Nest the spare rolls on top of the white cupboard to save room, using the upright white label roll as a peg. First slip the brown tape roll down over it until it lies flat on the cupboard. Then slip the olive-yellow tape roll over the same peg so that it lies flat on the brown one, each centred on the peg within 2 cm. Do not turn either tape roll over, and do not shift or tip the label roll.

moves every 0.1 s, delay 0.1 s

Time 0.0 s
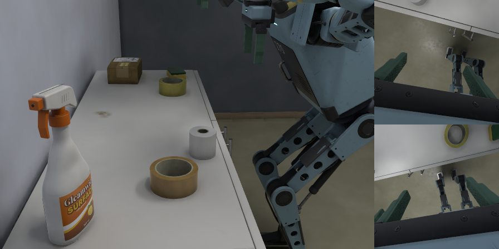C523 R513531569499600500492500600110e520507639 L544554497500600500491500600110e606517454

hold
R499500509e499496511 L496505493499499502500
R498500524e499489528 L489512481498497506500
R497499536e501484542 L483517471498495509500
R497499543e504483548 L479520466497495511500
R496499546e504490548 L477522463497494512500e488577499
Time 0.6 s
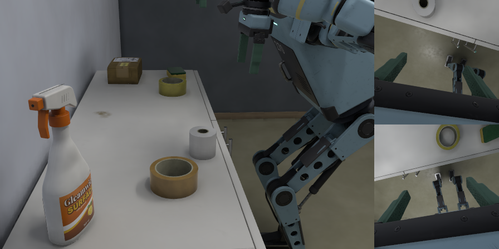C523 R512531581499600500492500600110e520503650 L539560488490600498486501599110e605530451

R496500549e502500547 L477524461496493512500e498562504
R496500550e502505546 L478525458496493512500e510542506
R497499550e504507546 L478524457496494513500e517528506
R496500550e506509545 L478523457495493513500e518522506
R496500550e509510543 L477523458495493513500e514523507
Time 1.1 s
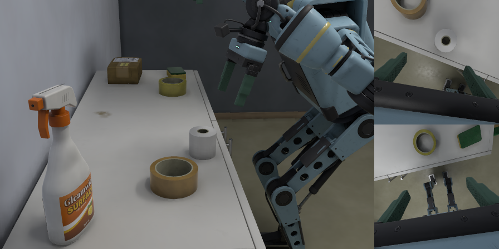C523 R510531608499600500492500600110e522502676 L526573466468594490475502597110e606560452

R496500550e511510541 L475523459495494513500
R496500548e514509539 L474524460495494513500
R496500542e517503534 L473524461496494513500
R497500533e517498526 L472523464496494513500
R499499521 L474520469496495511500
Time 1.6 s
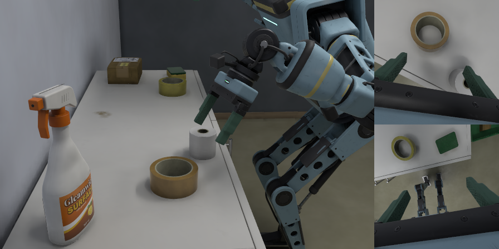C523 R508531633499600500492500600110e529506699 L512586444449583479463501593110e611572456

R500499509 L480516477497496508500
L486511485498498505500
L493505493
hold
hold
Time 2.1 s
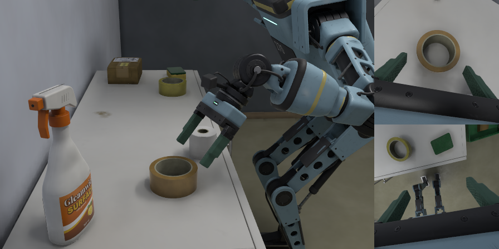C523 R508531637499600500492500600110e532506703 L504592435442577473459500591110e609575457

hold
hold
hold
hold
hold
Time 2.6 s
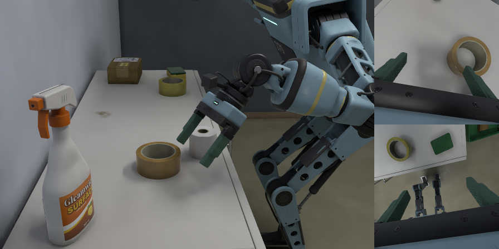C523 R508531637499600500492500600110e532506703 L504592435442577473459500591110e609575457

L498500502
L492498509502500496500
L485497516504499492500
L484497517504499492500
R499501501 L487498515504499492500
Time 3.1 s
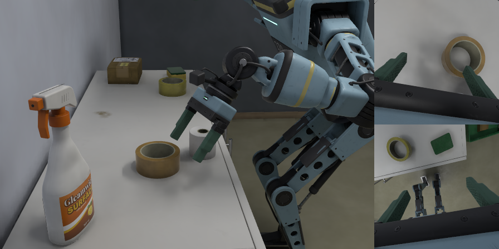C523 R508531637499600500492499600110e532506703 L501592439447581475458500591110e604568454

L488499514504499492500
R500500500 L485500516504499492500e464515509
L481502522505499490500e455520514
L481502522505499490500e457510513
L485501517504499492500
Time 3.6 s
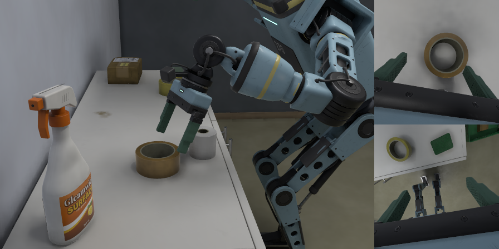C523 R508531637499600500492499600110e532506703 L493592448462591481456500590110e586568456

L490501512502500495500
hold
hold
hold
hold
L500500500
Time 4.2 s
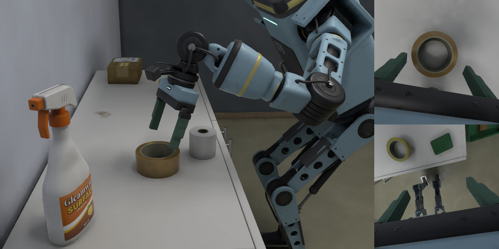C523 R508531637499600500492500600110e532506703 L489592453469594484455500589110e576570460

hold
L500504498
L500510496
L497517495
L494522496
L492525497
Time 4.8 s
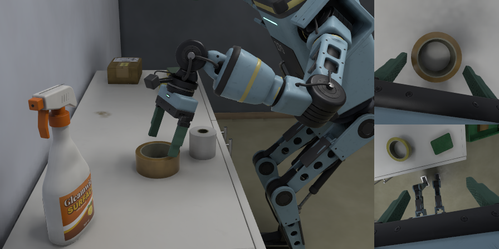C523 R508531637499600500492500600110e532506703 L488598451469594484455500589110e577571460

L492524497
L495517497
L497510498500500500460
L498504500500500500460
L499502500500500500460
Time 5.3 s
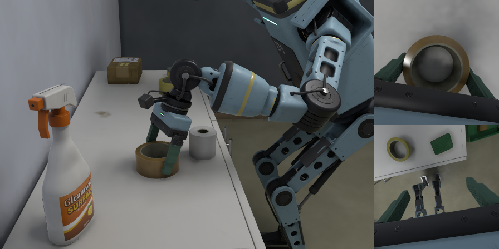C523 R508531637499600500492500600110e532506703 L485607450469594485455500589102e576575462

L500502500500500500490
L500502500500500500490
L500502500500500500490
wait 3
L504486502
L508469504
L513455507
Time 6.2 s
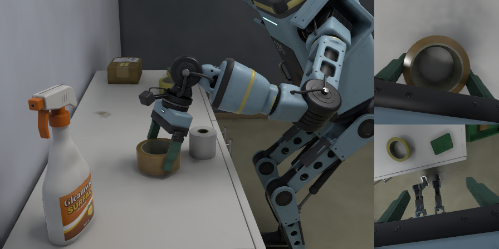C523 R508531637499600500492499600110e532506703 L486603451469594484455500589102e576574462

L519452512
L527460518
L534471522e524483487
L539486526e536475483
L540500527501500500500e543469483
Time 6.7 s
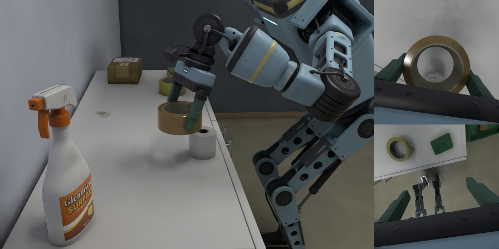C523 R508531637499600500492500600110e532506703 L499583460469594484455501589102e583566456

L533510522
L522513514
L510509507
L503503503
hold
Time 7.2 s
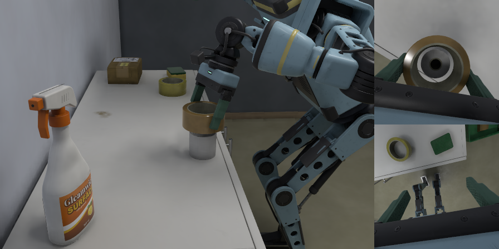C523 R508531637499600500492500600110e532506703 L512587468469594485455500589102e599553451

hold
L500507500
L499516501
L500523501
L500525500
L501526500
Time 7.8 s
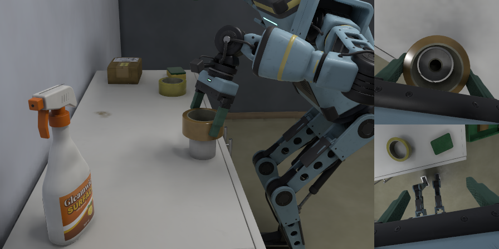C523 R508531637499600500492500600110e532506703 L512593469469594485455500589102e600554451

L501527500
L500524500
L500518500
L500509501
hold
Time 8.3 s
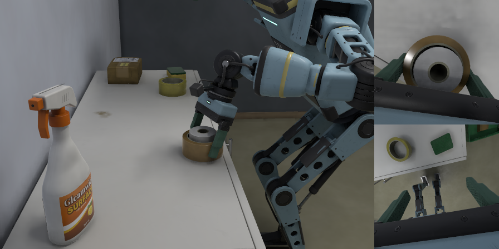C523 R508531637499600500492500600110e532506703 L512607469469594485455500589102e601558452

L500501500
hold
L500502500501500500514
hold
hold
hold
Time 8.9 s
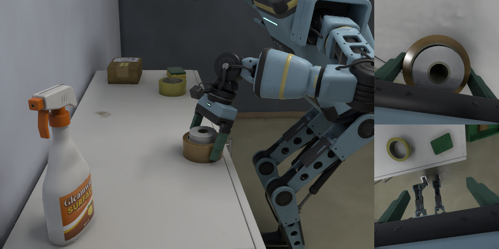C523 R508531637499600500492500600110e532506703 L512608469470594485455500589110e601558452

L500497500
L500483500
L499467500
L498456502500502501500
L498454509500504501500
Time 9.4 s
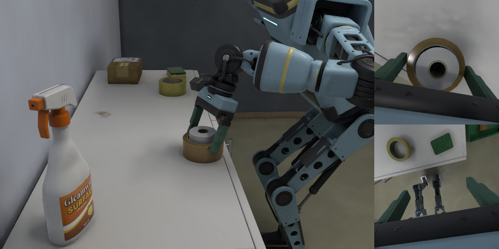C523 R508531637499600500492500600110e532506703 L512600469469594485455500589110e601556451

L496463525500507501500
L494479541500509500500
L492492551499510501500
L492499555499510501500e462522514
L493501555500510501500e465510512
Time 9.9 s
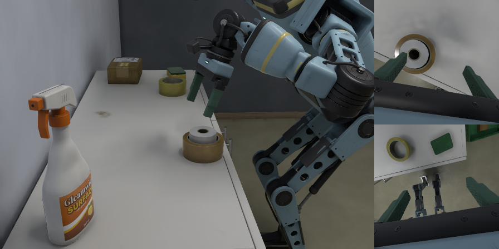C523 R508531637499600500492499600110e532506703 L509584485466593489468499595110e589563454

L493501554501510501500e466505512
L493502554501510501500e465502514
L492502554500510502500e464499516
L493502555500510502500e462498519
L493502555501510501500e462497521
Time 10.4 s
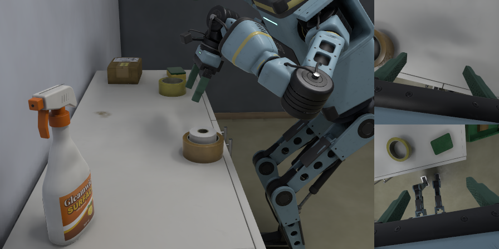C523 R508531637499600500492499600110e532506703 L505585515463593495486500599110e568566462

L493502554501510501500e462494524
L493502554501510501500e463491525
L494502554500510501500e464492529
L494501554500510501500e466499533
L494502554501510501500e469504537
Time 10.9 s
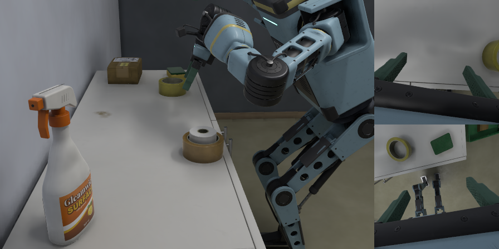C523 R508531637499600500492499600110e532506703 L501587544461592502505500600110e547563476

L493503554501510501500e472505539
L492503554500510502500e474503541
L492505553500510502500e478503541
L492507552501510501500e482504540
L492508548501509501500e486504537
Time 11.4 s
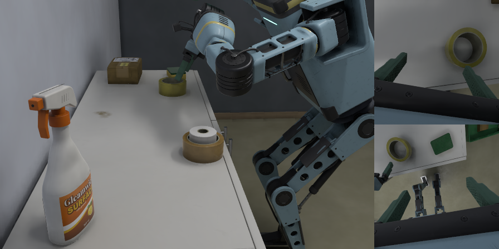C523 R508531637499600500492499600110e532506703 L497589574460591510523500597110e532565498

L493508539500506501500e490503530
L494507528500504501500e493501523
L496503514
hold
hold
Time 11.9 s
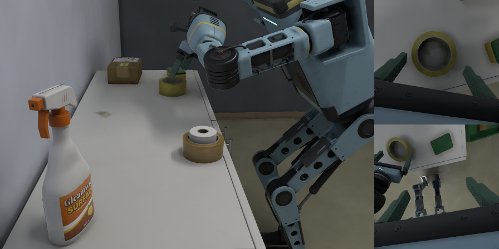C523 R508531637499600500492500600110e532506703 L493592593460591514533500594110e526566513

hold
L499506498
L497513496
L494519498
L491523501
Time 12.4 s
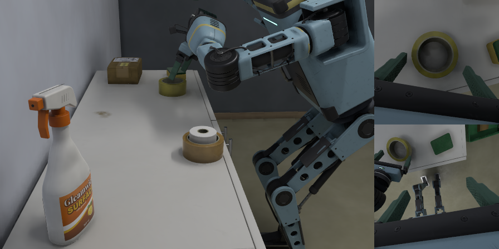C523 R508531637499600500492500600110e532506703 L492595592460591514533500594110e527567512

L489525504
L490523504
L493516503
L496509502500500500460
L498505501500500500460
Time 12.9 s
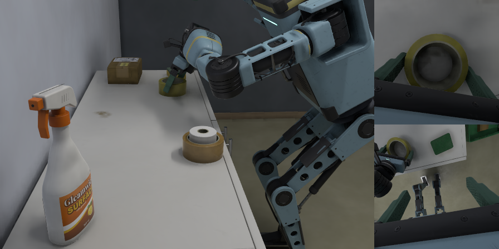C523 R508531637499600500492500600110e532506703 L487607593460591514533500594110e529573513

L499503500500500500460
L500503500500500500490
L500503500500500500490
L500503500500500500490
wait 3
L502487497
L505471493e496484494
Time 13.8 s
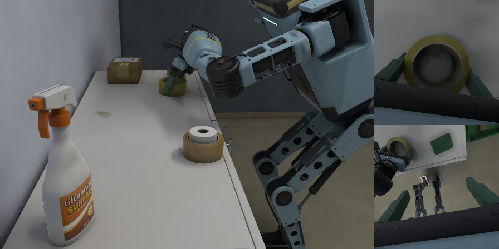C523 R508531637499600500492500600110e532506703 L487607593460591514533500594102e529573513

L507458486500498500500e495478490
L509455479500496500500e497478487
L510459470500494500500e501482479
L510467461500493500500e505477469
L510480453500492499500e511478460
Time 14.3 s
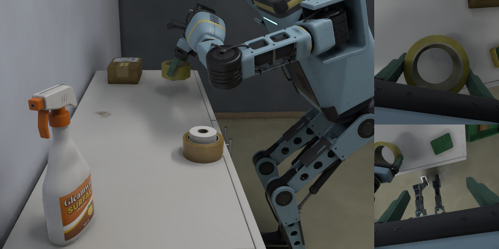C523 R508531637499600500492500600110e532506703 L491587584459590512528500596102e528563506

L509489448500492499500e518486457
L508496446500492500500e524495457
L508499446499492500500e528498458
L508500446499492499500e531499460
L508500447500492499500e534497462
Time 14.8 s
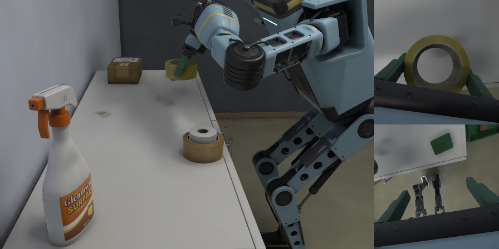C523 R508531637499600500492500600110e532506703 L496581556458591506514500599102e539557483

L508501447500492500500e538496462
L508500447500492500500
L508499447499492500500
L508500447499492500500
L508500447500492500500
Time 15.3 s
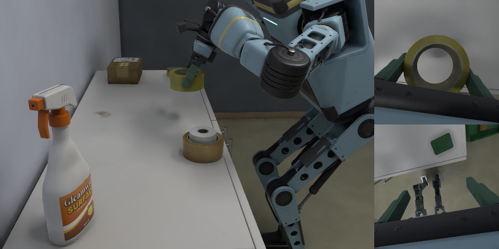C523 R508531637499600500492500600110e532506703 L501581527458591500499500600102e560555464

L508500447500492500500
L508500447499492500500
L508500447499492500500
L508500447500492499500
L509501447500492499500
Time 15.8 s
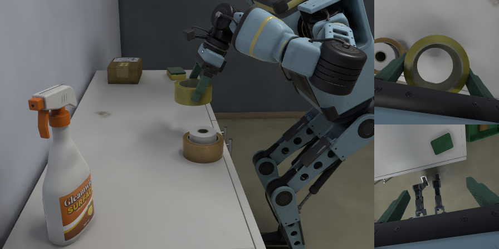C523 R508531637499600500492500600110e532506703 L505582501458591494485500599102e585549452

L508503449500492500500
L508506452499493500500
L506510464
L504512477
L502509489
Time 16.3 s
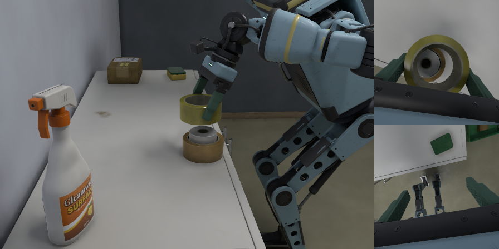C523 R508531637499600500492500600110e532506703 L510584472460591488472500596102e603541450

L501503496
hold
hold
L502505500
L503510499
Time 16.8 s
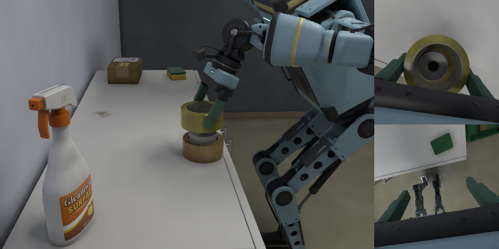C523 R508531637499600500492500600110e532506703 L511587469460591488472501596102e605540450

L502515499
L501517500
L500515500
L500511500
hold
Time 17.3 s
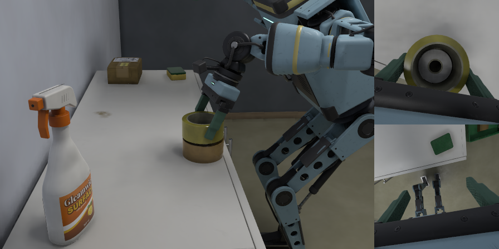C523 R508531637499600500492500600110e532506703 L511594469460591487471501596102e606540450

hold
L501503500
hold
L501503500500500499514
hold
hold
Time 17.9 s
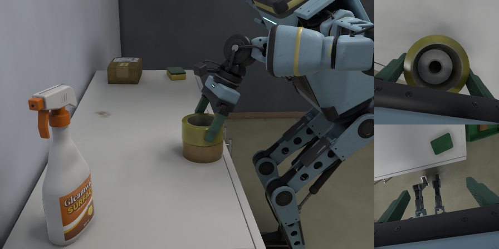C523 R508531637499600500492500600110e532506703 L512596469459591488471500596109e606540450

hold
L501497500
L506484502
L513469503
L518458505
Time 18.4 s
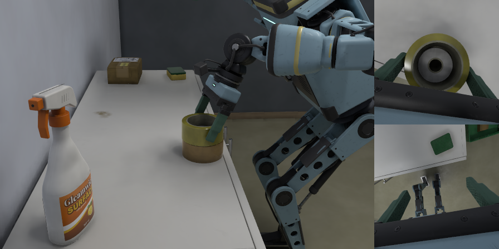C523 R508531637499600500492500600110e532506703 L512595469460591488471500596110e607539450

L520453506
L519455505e513494502
L516463504
L510479502
L503493501
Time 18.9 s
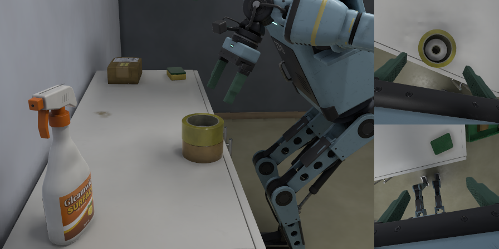C523 R508531637499600500492500600110e532506703 L522572472459591488472500596110e615534451

hold
hold
hold
hold
hold
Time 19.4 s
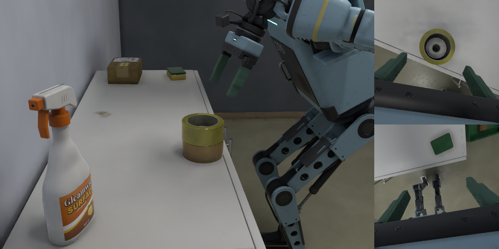C523 R508531637499600500492500600110e532506703 L523568472460591488472500596110e615534451

hold
hold
hold
hold
hold
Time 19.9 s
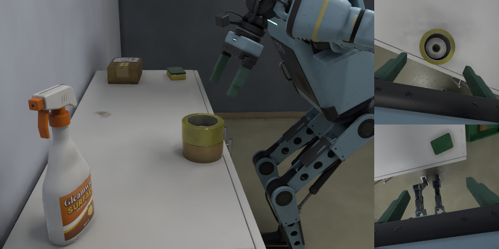C523 R508531637499600500492500600110e532506703 L523568472460591488472500596110e615534451

hold
hold
hold
hold
hold
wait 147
done
